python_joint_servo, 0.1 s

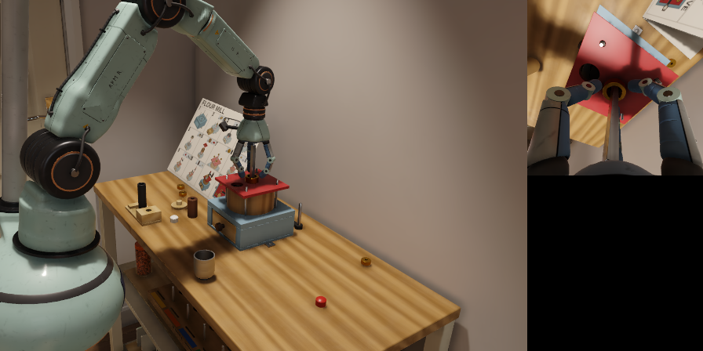R joints -9 22 99 -3 53 8, 479 69 182, -2 -3 -100, 100 5 -2, 45, tips 0 -31 147, 26 15 146, -27 15 147. Torso joints 283. Base. Camera -203 -941 641, 54 76 -36, 82 -57 5
arm.servo_j([-0.154, 0.386, 1.721, -0.055, 0.929, 0.138])
arm.gripper.move(0.045)
arm.move_thumb(0.000, -0.031, 0.147)
arm.move_index(0.026, 0.015, 0.146)
arm.move_middle(-0.027, 0.015, 0.147)
torso.move(0.283)
base.move(0.000, 0.000, 0.000)

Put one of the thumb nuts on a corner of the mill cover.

arm.servo_j([-0.155, 0.374, 1.715, -0.055, 0.947, 0.137])
arm.move_thumb(0.000, -0.031, 0.146)
arm.move_index(0.025, 0.015, 0.146)
